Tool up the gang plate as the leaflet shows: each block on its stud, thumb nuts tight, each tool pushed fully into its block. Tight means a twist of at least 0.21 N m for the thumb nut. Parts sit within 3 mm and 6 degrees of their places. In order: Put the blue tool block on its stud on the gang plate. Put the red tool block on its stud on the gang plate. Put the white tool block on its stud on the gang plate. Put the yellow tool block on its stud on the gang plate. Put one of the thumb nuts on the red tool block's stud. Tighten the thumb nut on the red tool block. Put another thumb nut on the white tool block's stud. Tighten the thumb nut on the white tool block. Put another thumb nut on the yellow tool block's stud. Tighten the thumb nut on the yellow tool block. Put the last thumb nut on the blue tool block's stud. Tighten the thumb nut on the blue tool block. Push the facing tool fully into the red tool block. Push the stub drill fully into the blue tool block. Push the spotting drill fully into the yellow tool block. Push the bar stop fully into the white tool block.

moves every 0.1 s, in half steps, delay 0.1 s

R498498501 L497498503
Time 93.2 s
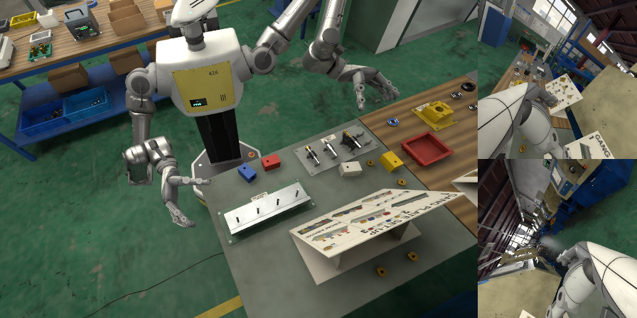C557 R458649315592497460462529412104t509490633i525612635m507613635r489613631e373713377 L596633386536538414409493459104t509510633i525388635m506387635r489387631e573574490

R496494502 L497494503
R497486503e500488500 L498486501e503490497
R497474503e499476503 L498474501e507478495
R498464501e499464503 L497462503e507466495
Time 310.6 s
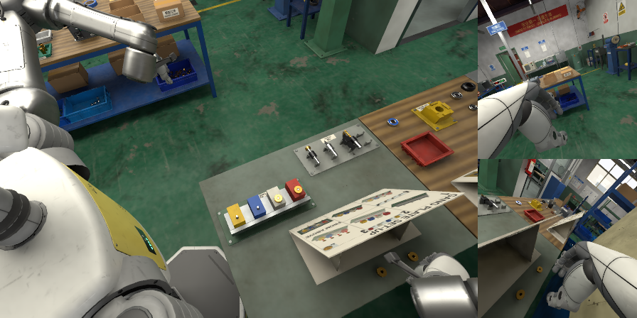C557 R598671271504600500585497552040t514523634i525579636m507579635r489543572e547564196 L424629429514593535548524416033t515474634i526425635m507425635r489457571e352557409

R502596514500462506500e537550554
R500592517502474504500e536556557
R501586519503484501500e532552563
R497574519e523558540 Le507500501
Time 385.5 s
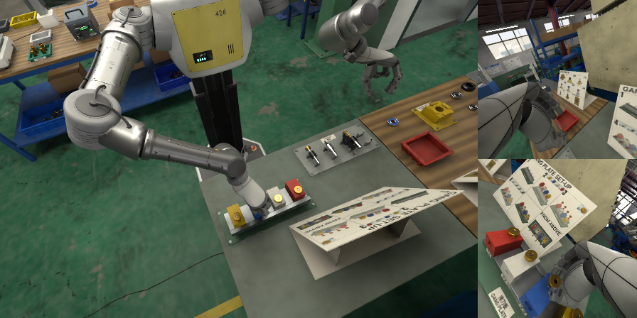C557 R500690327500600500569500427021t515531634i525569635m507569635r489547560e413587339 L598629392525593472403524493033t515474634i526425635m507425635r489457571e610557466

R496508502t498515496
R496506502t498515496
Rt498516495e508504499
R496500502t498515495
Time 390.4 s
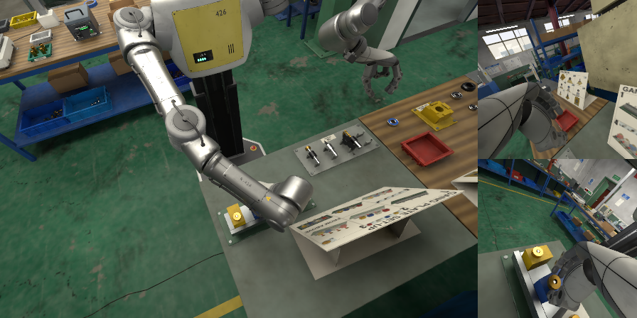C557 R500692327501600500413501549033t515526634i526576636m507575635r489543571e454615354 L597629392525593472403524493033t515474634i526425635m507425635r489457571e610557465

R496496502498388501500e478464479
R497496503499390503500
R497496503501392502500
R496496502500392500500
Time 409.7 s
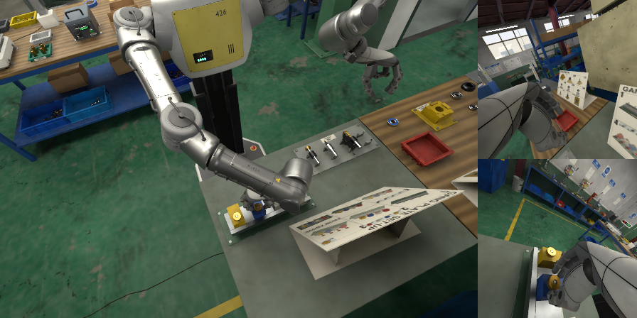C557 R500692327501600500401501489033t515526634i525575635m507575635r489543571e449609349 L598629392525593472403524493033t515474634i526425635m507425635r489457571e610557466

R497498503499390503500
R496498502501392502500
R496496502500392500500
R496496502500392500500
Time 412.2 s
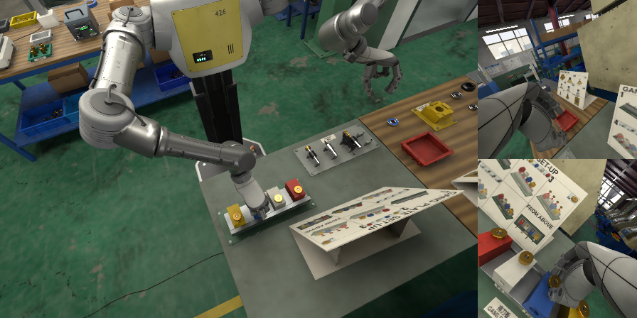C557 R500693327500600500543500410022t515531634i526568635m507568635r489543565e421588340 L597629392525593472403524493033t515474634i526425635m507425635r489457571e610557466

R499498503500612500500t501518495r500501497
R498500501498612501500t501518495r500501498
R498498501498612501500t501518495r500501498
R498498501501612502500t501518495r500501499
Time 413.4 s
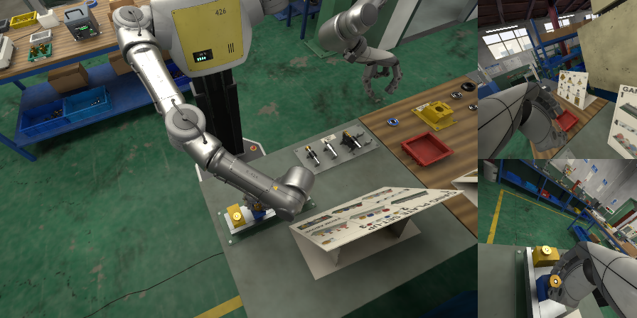C557 R500693327500600500408500540021t515532634i526569636m507569635r489547560e454616354 L598629392525593472403524493033t515474634i526425635m507425635r489457571e610557465

R497500503499610498500t501516495
R497500503499610498500t501516495
R496500502501610497500t501516495
R496500502501610497500t501516495
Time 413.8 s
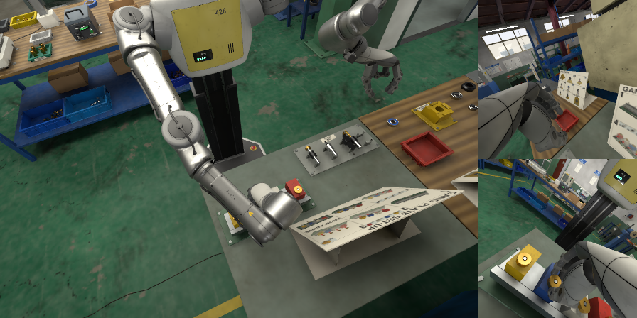C557 R500693327499600499466501594021t515531634i526569635m507568635r489547560e449621353 L597629392525593472403524493033t515474634i526425635m507425635r489457571e610557465

R496500502499610498500t501516495
R496498502500598496500t501517495
R496498502500580496500t501515496i499492498m500493498e407544499
R499498503500550496500t500507498i500497499m500497499
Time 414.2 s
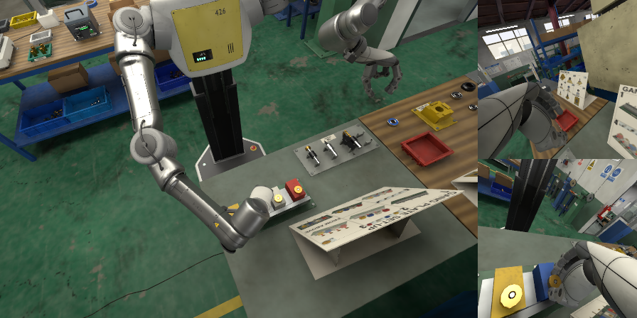C557 R500693327499600499542501591021t515531634i526568635m507568635r489547560e425630349 L597629392525593472403524493033t515474634i526425635m507425635r489457571e610557465

R499498503501522497500t500500499i500501500m500500499
Rt500500499m500501500
R498498501499500498500t500501500m500501500
R496496502t500500501i500501500m500501500
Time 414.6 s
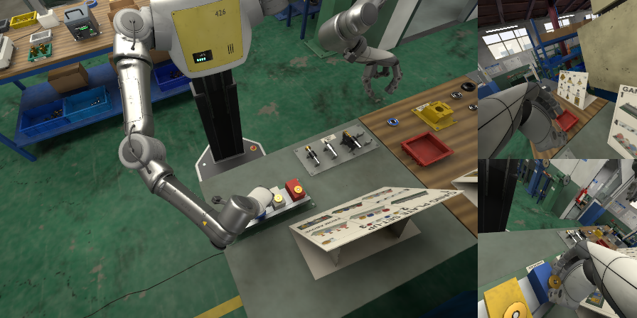C557 R500693327500600500562500579025t515529634i526570635m507569635r489547560e417634350 L598629392525593472403524493033t515474634i526425635m507425635r489457571e610557466

R496492502t500499500i500502500m500502500
R497492503500480500500t499496500i500505500m500504500
R497494503500452500500i500504500
R499498503498424501500t500499500m500503500r500499502
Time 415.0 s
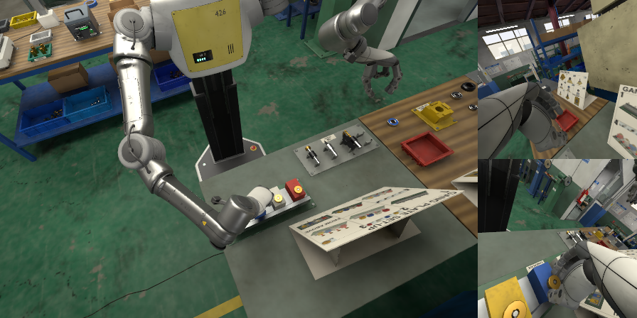C557 R500692327500600500553500585030t515526634i526573635m507572635r489547560e422632349 L597629392526593472403524493033t515474634i526425635m507425635r489457571e610557466

R501498502498404501500m500502500r500498505
R501496502499392503500r500499506
R497496503499390503500r500499506
R495494504499390503500r500499505
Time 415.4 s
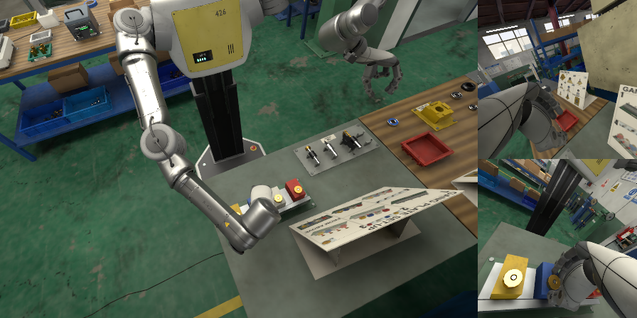C557 R500693327501600500496500600032t515526634i526575635m507575635r489545565e439625351 L598630392525593472403524493033t515474634i526425635m507425635r489457571e610557466

R494494502499388503500r500498504
R496494502497388503500r500499503
R497496503497388503500
R494496502499388503500r500500501
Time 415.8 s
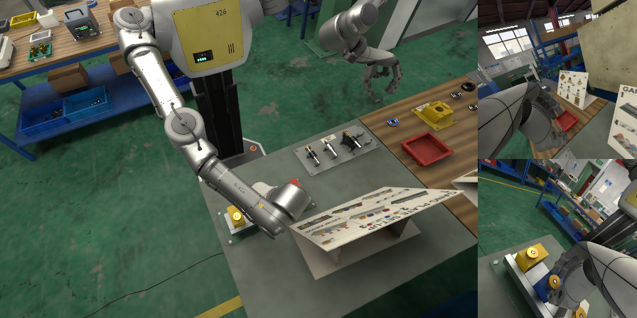C557 R500692327501600500425501566032t515526634i526575635m507575635r489544570e453618354 L598629392525593472403524493033t515474634i526425635m507425635r489457571e610557465

R494496502499390503500
R496498502499390503500
R496498502499390503500e469464478
R496496502501392502500
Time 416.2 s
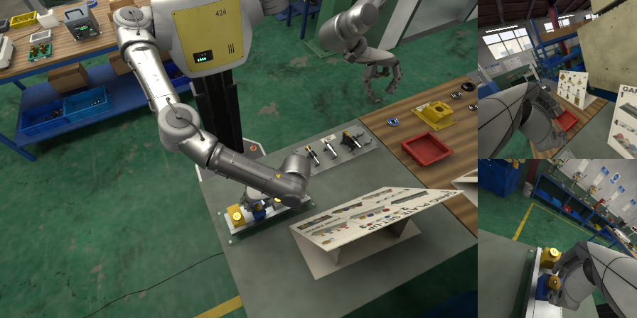C557 R500692327501600500401500489032t515526634i526575635m507575635r489544571e450610350 L598629392525593472403524493033t515474634i526425635m507425635r489457571e610557465

R496496502500392500500
R496498502500392500500
R497498503500392500500
R499496503500392500500
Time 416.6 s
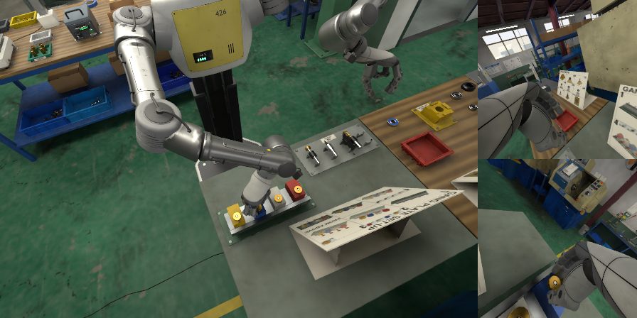C557 R500692327500600500440500420032t515526634i526575635m507575635r489544571e440600345 L598629392525593472403524493033t515474634i526425635m507425635r489457571e610557465

R496496502500390500500
R496498502500392500500
R496498502502394499500
R498496501501404497500
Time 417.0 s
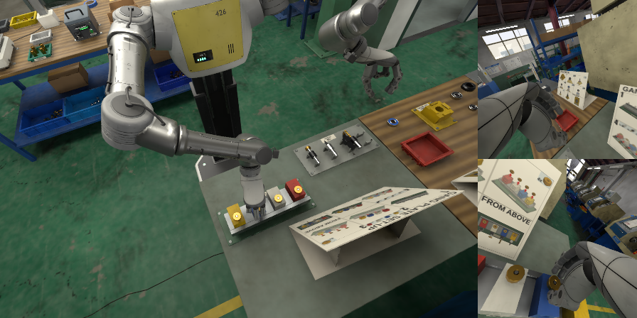C557 R500692327499600499516499401032t515526634i526575635m507575635r489544571e427590340 L597629392525593472403524493033t515474634i526425635m507425635r489457571e610557466

R497496499501422497500m500499500
R497500499501452497500t501504500i500496500m500496500
R497504499501482497500i500495500m500495500
Rt501504500i500495500m500495500
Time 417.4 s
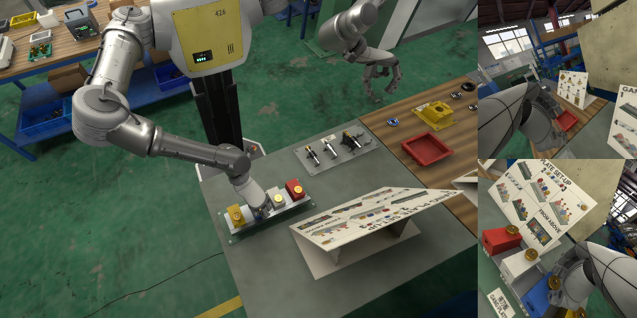C557 R500693327499600499569500427028t515528634i526573635m507572635r489544571e417585339 L597629392525593472403524493033t515474634i526425635m507425635r489457571e610557466

Rt500499500i500495500m500495500
Ri500495500m499500500
Ri500497500m500501500
Rt501507499m500497499
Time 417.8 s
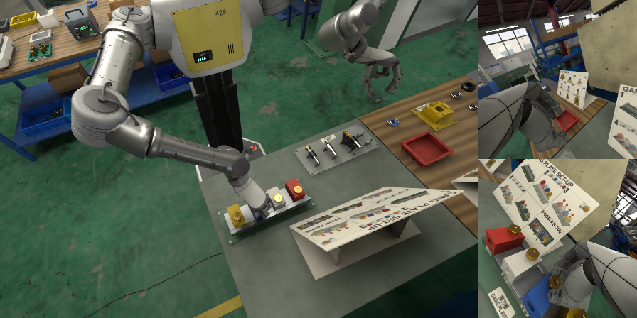C557 R500693327500600499568500427025t515528634i526568636m507570636r489544571e417585339 L598629392525593472403524493033t515474634i526425635m507425635r489457571e610557466

Rt501513498i499496498m500493498r500500497
Rt501511498m500494498
Rt501511497i498494498m500494498r500500497
R498500501500508500500t501515496i498492498m499492497r500500497
R498500501500530500500t502523492i498488496m499488495r500500497
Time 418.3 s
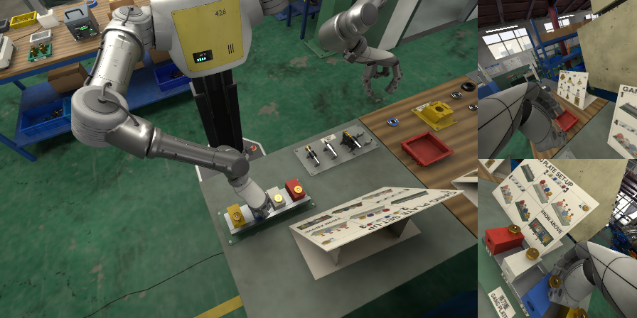C557 R500693327500600499568500427022t515530634i526568635m507569635r489544568e417585339 L597629392525593472403524493033t515474634i526425635m507425635r489457571e610557466

R498498501502554499500t502526491i498487495m499487494r500500497
R498500501500578500500t503529490i498486495m499486494r500501497
R498500501500596500500t503532488i497485495m499484493r500501497
R498498501498602501500t503533487r500501497
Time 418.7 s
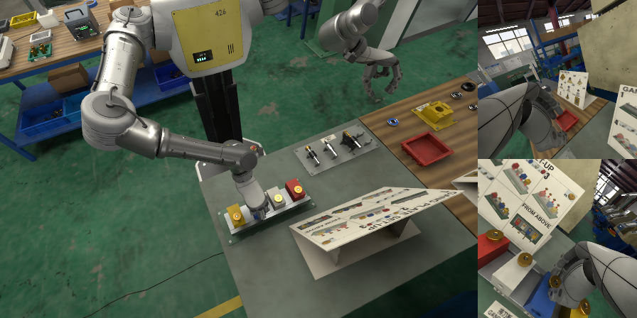C557 R500693327500600500537500407020t515531634i526567635m506568635r489544564e421590340 L597629392525593472403524493033t515474634i526425635m507425635r489457571e610557466

R496498502498602501500t503533487
R496500502498602501500t503533487i498484494r500501498
R496500502500604500500t503533487
R496498502500602500500t502533487r499501499
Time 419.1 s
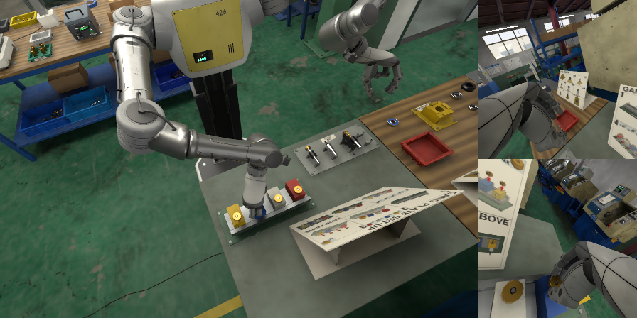C557 R500693327500600500464500407020t515531634i525567635m506568635r489545561e435599343 L598630392525593472403524493033t515474634i526425635m507425635r489457571e610557465

R496500502500600500500t502532487
R497500503500600500500t502533487i497485494
R497500503500602500500t502533486
R497500503500602500500t502532487
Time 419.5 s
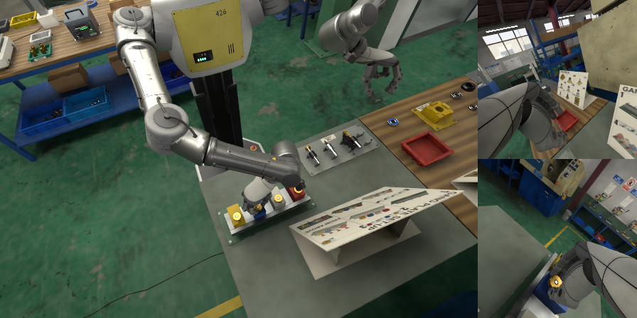C557 R500693327500600500406500466020t515531634i526567635m506568635r488546560e448611350 L598629392525593472403524493033t515474634i526425635m507425635r489457571e610557465

R497500503500600500500t502532487m500484492e545526531
R497498503499600498500t501532487
R497498503499600498500t501532487
R497500503499600498500t501532487
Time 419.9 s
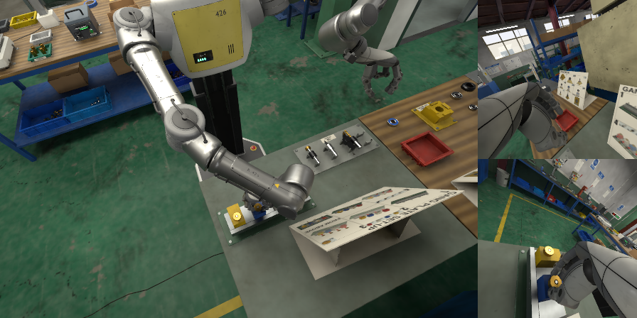C557 R500693327499600500405500532020t515532634i525567635m506568635r488546560e454615353 L598630392525593472403524493033t515474634i526425635m507425635r489457571e610557466

R497500503499596498500t501532487
R500498504499582498500t501532487
R500498504499568498500t501532487
R499498503499562498500t501532487
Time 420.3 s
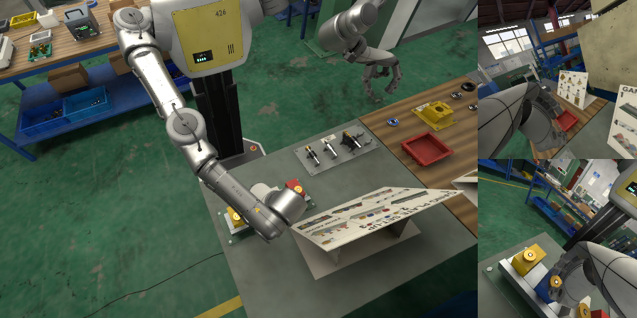C557 R500693327499600500452500588020t516532634i526567635m507569635r488546560e451620354 L597629392525593472403524493033t515474634i526425635m507425635r489457571e610557466

R500498504499562498500t500532487
R502498504498562496500t500531487m499483492
R502498504498562496500t500531487i498486495
R501498502498564496500t500531487i498487495
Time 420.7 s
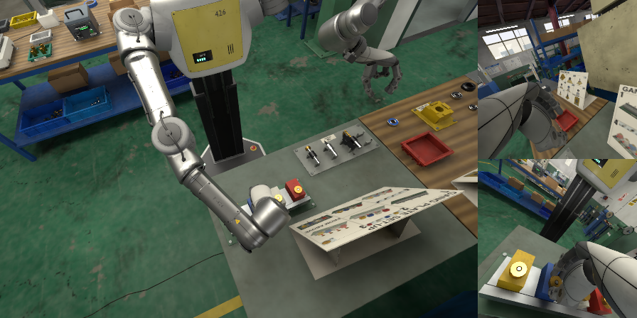C557 R499693327499600500490500600019t516532634i526566635m507569635r488546560e442624351 L597629392525593472403524493033t515474634i526425635m507425635r489457571e610557466

R503498501498556496500t500532487m499482492
R503498501499534498500t500532487i497489496m499481492
Rt500531487
Rt500531487
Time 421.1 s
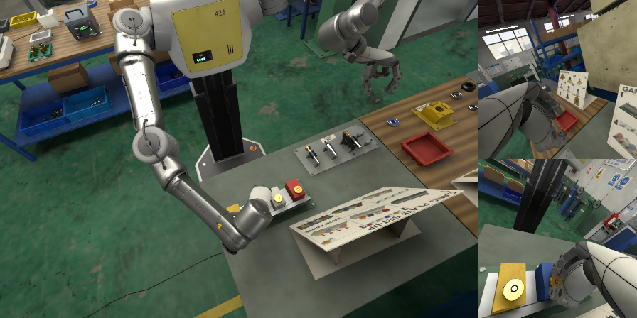C557 R499693327499600500526500596019t516532633i527565634m506569635r488546560e430628349 L597629392525593472403524493033t515474634i526425635m507425635r489457571e610557466

R503498503t500531487
R503498503499504498500t500531487
R503498503499518498500t500531487
R503498501497530499500t500531487
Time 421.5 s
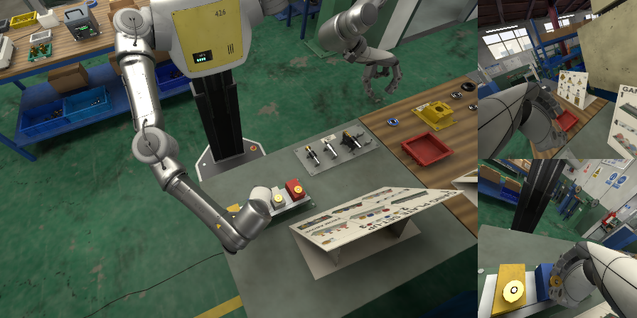C557 R499693327499600501528500596019t516532633i527565635m506569635r488546560e430628349 L597629392525593472403524493033t515474634i526425635m507425635r489457571e610557466

R501498502497536497500t500532487
R501498502498536496500t500532487
R503498501499536498500t500532487
R504498500499532498500t500532487
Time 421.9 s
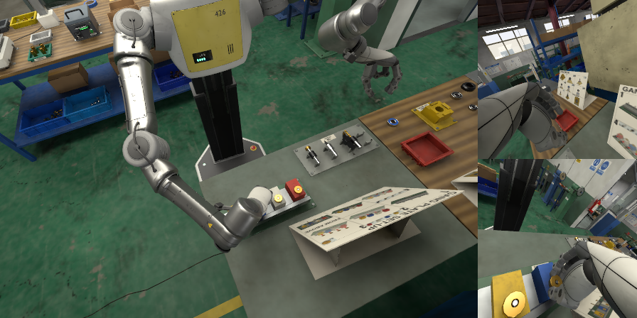C557 R499693327500600500549500587019t516532633i527565635m506569635r488546560e421631349 L597629392525593472403524493033t515474634i526425635m507425635r489457571e610557466

R506496500497520499500t499531487
Rt499530487i497491496
Rt499531487
Rt499530488i497492497m499480491
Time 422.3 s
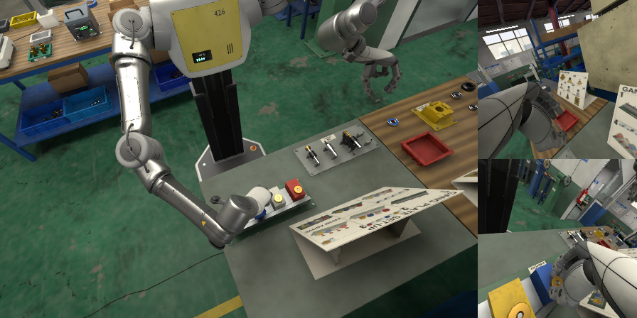C557 R499693328499600501561500579017t516533633i527562634m506570635r488546560e417632349 L597629392526593472403524493033t515474634i526425635m507425635r489457571e610557466

R501498502500500500500t499530488
Rt499530488
Rt499530488
Rt498530488
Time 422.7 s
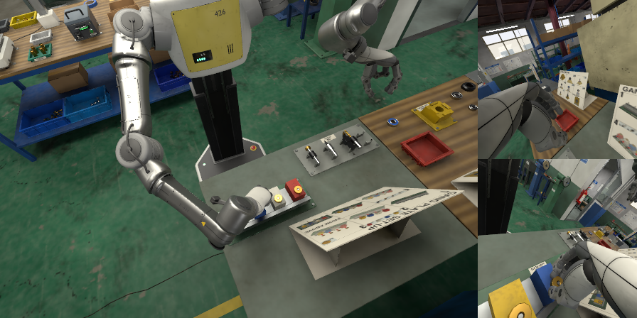C557 R499694328499600502561499579017t516533633i526562634m505569635r488546560e416632349 L597629392525593472403524493033t515474634i526425635m507425635r489457571e610557466

R499498503500500500500t498530488
Rt498530488
Rt498530487
Rt498530487
R497498503500500500500t497530487
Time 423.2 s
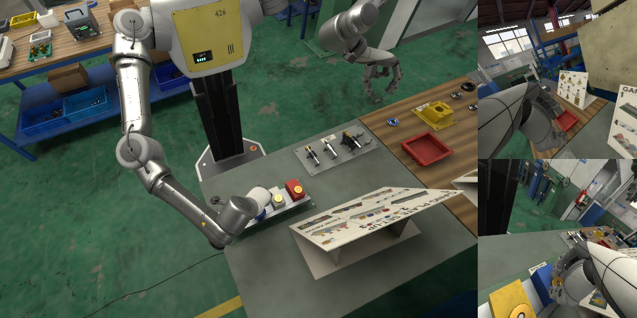C557 R498694328498600503562499579016t516533633i525562634m505569635r488546560e416632349 L598629392525593472403524493033t515474634i526425635m507425635r489457571e610557466

Rt497530488
Rt497530488i499494498
Rt497530488m501480490
Rt498528489
R502498499497500499500t498514496i499497499m501490496
R507496497494500496500t500501500i499500500m499500500
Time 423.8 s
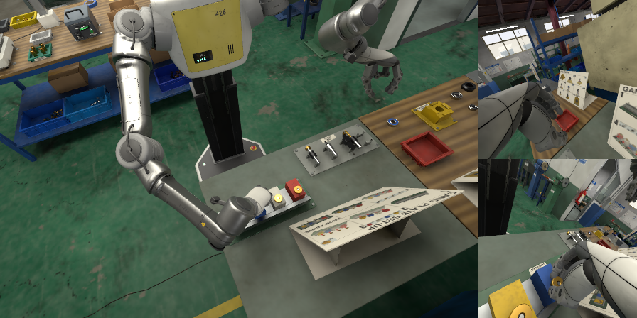C557 R498693328498600503562499578016t516533633i526561634m506570635r488546560e416633349 L598629392525593472403524493033t515474634i526425635m507425635r489457571e610557466

R509496494492498497500t500499500i499501500
Rm499500500
Ri499501500m499500500
Rt500500499i499499499m499501500
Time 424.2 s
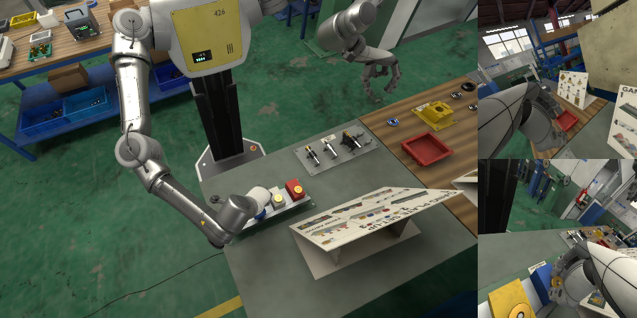C557 R499693328499600500562500579021t515531633i526565635m505571636r488546560e416632349 L597629392526593472403525493033t515474634i526425635m507425635r489457571e610557466

Rt500497499i500503499m500505500r500500501
R498498501t499497500i500506499m501504500r500498505
Rt499497501i499508500m502502500r501497507
Rr501498507
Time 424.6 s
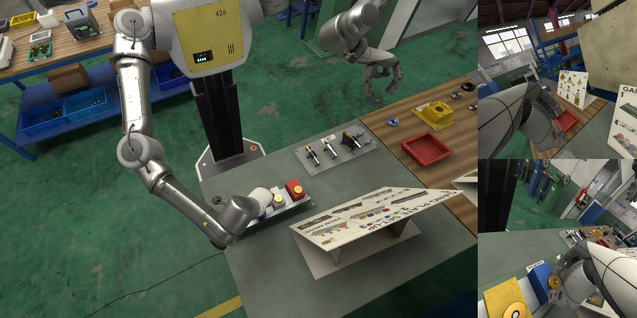C557 R500693327500600500562500579029t515527633i526570634m505575635r488545562e417632349 L598630392525593472403524493033t515474634i526425635m507425635r489457571e610557466

Rt500500501i500502501m501500500r501499506
Rt500501500r500500504
L496500502t499503500i500497500m500497500
R496492502 L498510505501498502500m500496500
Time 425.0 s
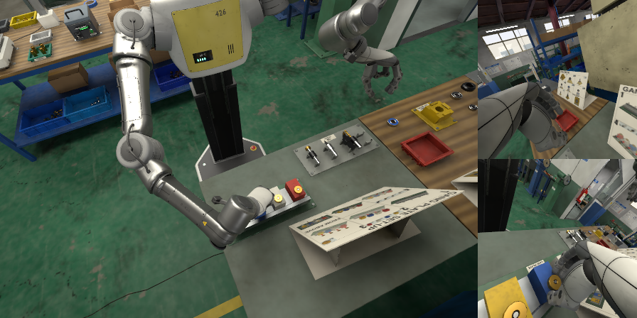C557 R500693327500600500562500579034t514525634i526575635m507575635r490543570e417632349 L598629392525593472403524493033t515474634i526425635m507425635r489457571e610557466

R496484502 L497522510502496504500
R494472502 L499542513504494505500i500499500
R486462503500496500500 L499562518506490509500t500501500
R468456502501488502500 L498582522507486512500
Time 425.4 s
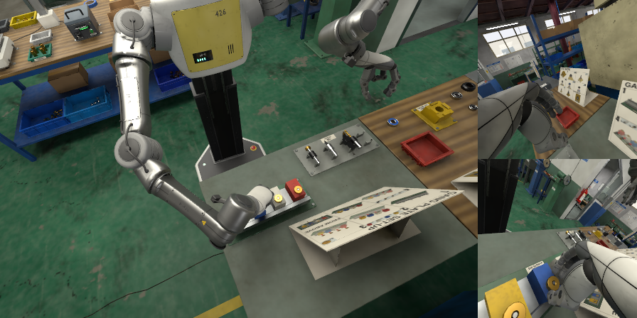C557 R500690327500600500561501579033t515526634i526575635m507575635r489543571e416631348 L598635394524594474403522490039t514476634i526422635m507421635r489457571e610559464

R448454500502480504500 L500594526507486512500
R426456500500472506500 L501598528507486512500
R409458500501464508500 L499598530510484513500e503540466
R399458500502460510500 L499598530510484513500
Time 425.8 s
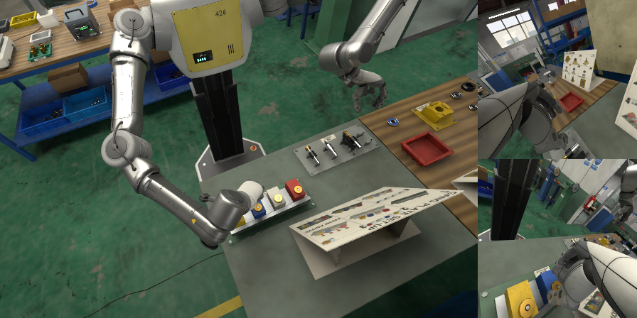C557 R490681327497600499550502586033t515526634i526575635m507575635r489543571e409625345 L598655399518597481403514481040t514477634i526422635m507421635r489457571e612567459

R394458500503458512500 L501598528508484514500
R395460502501458513500 L501598530508484514500
R395460502501458513500e458452491 L501596530508486514500
R397460501503458512500e459428489 L500584526507488512500
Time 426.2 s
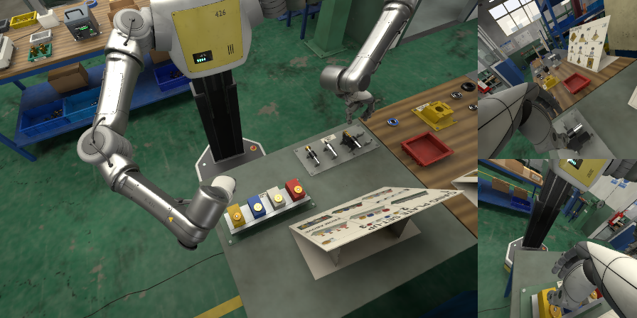C557 R468673327491600497522505597033t515526634i526575635m507575635r489543571e398618343 L598677405510599490405506470040t514477634i526422635m507421635r489457571e613577454

R397460501503460512500e459410489 L499568520506488510500
R394460500501460513500e458404493 L500546515503492507500
R392460501500458511500e459406500 L500526511502496504500
R392458501500458511500e458404508 L499510507e501506497
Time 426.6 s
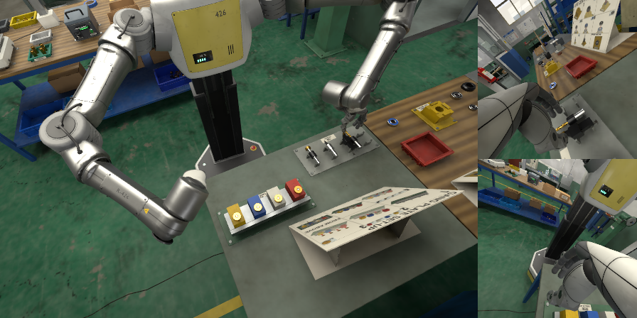C557 R447665327485599493492506600033t515526634i526575635m507575635r489543571e387600342 L599692409503600495407501462040t514477634i526422635m507421635r489457571e613586451

R391458503497460510500e454414514 Le498500490
R393460503497460508500e450424520
R393460503495458509500e447428528
R393460503495458509500e443440534
